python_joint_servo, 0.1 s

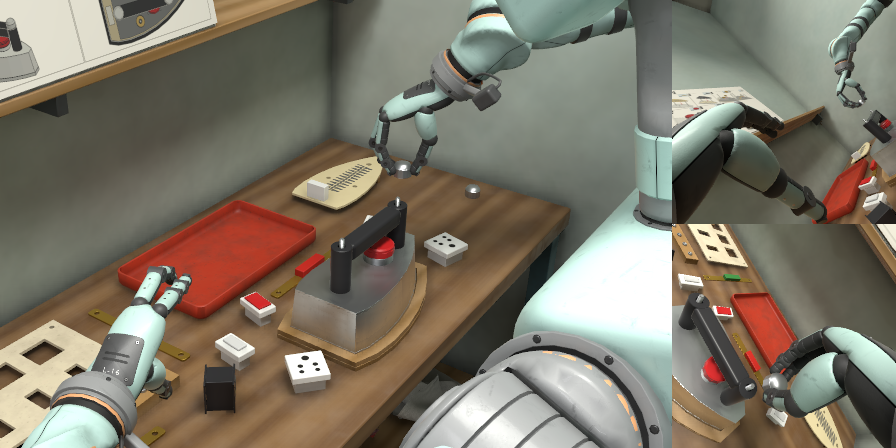R joints 132 103 -118 131 -111 53 -158, 461 -278 174, 0 0 -100, 93 36 0, 15, tips 12 25 104, 20 51 105, 5 54 105. L joints 30 79 -32 125 11 24 49, 447 138 166, 34 -78 -53, -22 48 -85, 81, tips 13 10 103, 18 -89 104, 3 -90 105. Torso joints 175. Base. Camera -43 596 650, 50 -72 -49, -82 -58 3
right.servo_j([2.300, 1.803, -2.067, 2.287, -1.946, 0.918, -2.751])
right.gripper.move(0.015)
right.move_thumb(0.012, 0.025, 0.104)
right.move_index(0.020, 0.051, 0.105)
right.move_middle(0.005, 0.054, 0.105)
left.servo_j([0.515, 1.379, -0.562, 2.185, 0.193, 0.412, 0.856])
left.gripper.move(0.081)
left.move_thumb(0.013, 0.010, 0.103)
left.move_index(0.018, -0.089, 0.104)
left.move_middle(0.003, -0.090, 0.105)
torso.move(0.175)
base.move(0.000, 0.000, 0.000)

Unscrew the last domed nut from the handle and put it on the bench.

right.servo_j([2.318, 1.797, -2.024, 2.319, -2.195, 1.187, -2.379])
right.gripper.move(0.000)
right.move_thumb(0.014, 0.038, 0.100)
right.move_index(0.019, 0.044, 0.103)
right.move_middle(0.005, 0.047, 0.102)
left.servo_j([0.516, 1.379, -0.564, 2.184, 0.193, 0.413, 0.857])
